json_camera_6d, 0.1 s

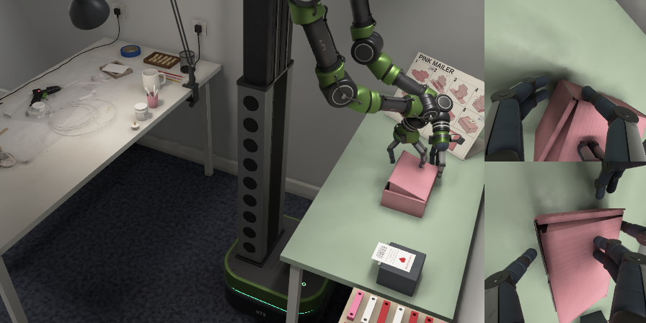R 606 -1 1921, 19 84 51, 87 10 -49, 87, tips 0 -53 146, 12 50 147, -12 51 147. L 725 32 1942, 3 94 35, -12 35 -93, 50, tips 0 34 146, 12 -33 147, -12 -33 147. Base. Camera 2052, 0 -80 -60
{"right": {"position": [0.606, -0.001, 1.921], "rotation": [0.463, -0.532, 0.709, 0.865, 0.098, -0.491], "gripper": 0.087, "thumb": [0.000, -0.053, 0.146], "index": [0.012, 0.050, 0.147], "middle": [-0.012, 0.051, 0.147]}, "left": {"position": [0.725, 0.032, 1.942], "rotation": [0.992, 0.018, -0.124, -0.123, 0.348, -0.929], "gripper": 0.050, "thumb": [0.000, 0.034, 0.146], "index": [0.012, -0.033, 0.147], "middle": [-0.012, -0.033, 0.147]}, "base": [0.000, 0.000, 0.000]}

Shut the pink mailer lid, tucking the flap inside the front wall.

{"right": {"position": [0.601, 0.001, 1.926], "rotation": [0.463, -0.530, 0.710, 0.866, 0.101, -0.489], "gripper": 0.090, "thumb": [0.000, -0.053, 0.145], "index": [0.012, 0.053, 0.146], "middle": [-0.012, 0.053, 0.146]}, "left": {"position": [0.725, 0.031, 1.942], "rotation": [0.992, 0.018, -0.125, -0.124, 0.348, -0.929], "gripper": 0.049, "thumb": [0.000, 0.034, 0.146], "index": [0.012, -0.033, 0.147], "middle": [-0.012, -0.033, 0.147]}, "base": [0.000, 0.000, 0.000]}
